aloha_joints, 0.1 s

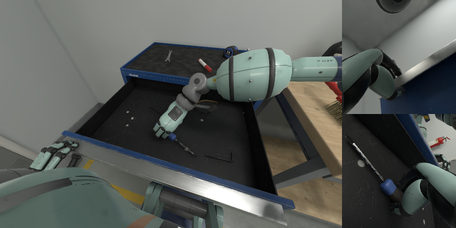R joints 105 11 -113 102 -36 45 73, 365 120 18, 14 37 -92, -94 35 0, 25, tips 18 27 124, 21 66 125, 4 66 125, -12 64 122. L joints -67 -7 32 136 3 61 31, 190 340 79, 100 0 3, 3 1 -100, 12, tips 15 -36 123, 22 -62 125, 4 -63 124, -12 -63 121. Torso joints 289. Camera 123 24 397, 65 20 -73, 29 -96 0
[-1.169, -0.118, 0.560, 2.376, 0.054, 1.073, 0.539, 0.12, 0.015, -0.036, 0.123, 0.022, -0.062, 0.125, 0.004, -0.063, 0.124, -0.012, -0.063, 0.121, 1.836, 0.192, -1.966, 1.778, -0.620, 0.782, 1.271, 0.26, 0.018, 0.027, 0.124, 0.021, 0.066, 0.125, 0.004, 0.066, 0.125, -0.012, 0.064, 0.122, 0.289]

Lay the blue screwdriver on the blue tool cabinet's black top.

[-1.180, -0.120, 0.559, 2.379, 0.053, 1.066, 0.543, 0.00, 0.019, -0.070, 0.106, 0.020, -0.038, 0.114, 0.005, -0.050, 0.119, -0.012, -0.057, 0.119, 1.859, 0.197, -1.951, 1.785, -0.608, 0.796, 1.284, 0.10, 0.020, 0.067, 0.105, 0.020, 0.042, 0.116, 0.005, 0.053, 0.120, -0.012, 0.058, 0.120, 0.289]
